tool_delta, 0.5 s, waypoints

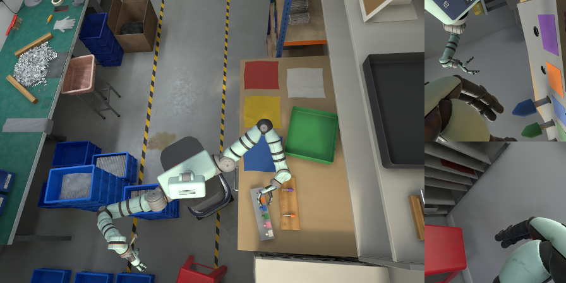R -562 1395 -93, 0 100 0, 48 0 -88, 81, tips 13 -10 103, 18 89 104, 3 90 105. L 112 1491 193, -6 43 -90, 99 16 1, 33, tips 13 -17 104, 18 -62 106, 4 -62 106. Base. Camera 1592, -12 92 37, 99 13 0

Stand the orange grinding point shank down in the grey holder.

R500500500500500500500 L481541510476530454501t500500500i500500500m500500500 B500500500
